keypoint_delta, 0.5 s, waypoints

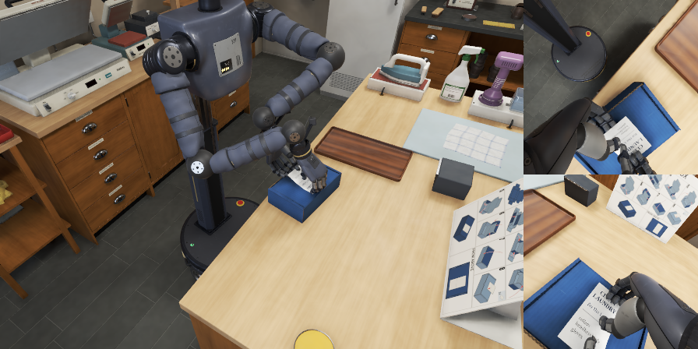R 158 828 869, -12 96 25, 82 24 -52, 31, tips 15 23 125, 21 70 125, 4 69 125, -13 71 122, -27 72 109. L 106 820 920, 68 54 -49, 32 -82 -46, 16, tips 15 -31 124, 21 -63 126, 5 -61 125, -13 -63 122, -27 -65 109. Base. Camera 1799, -1 68 74, 100 1 0

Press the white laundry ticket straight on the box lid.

R500504499495498503503501499t500500500i500499500m500508502r500502500l500500500 L488498534505488496504496499t500501500i500499500m499498500r500500500l500500500
